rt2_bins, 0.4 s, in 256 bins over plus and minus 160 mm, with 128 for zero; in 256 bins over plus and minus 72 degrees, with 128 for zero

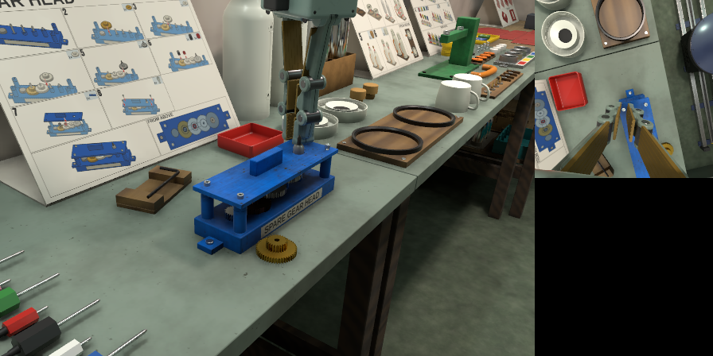R 842 182 92, 0 0 -100, -93 35 0, 14. Base. Camera 464 774 331, 53 -73 -42, -80 -60 4

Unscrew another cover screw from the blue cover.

0 128 128 128 128 128 69 235 128 128 128
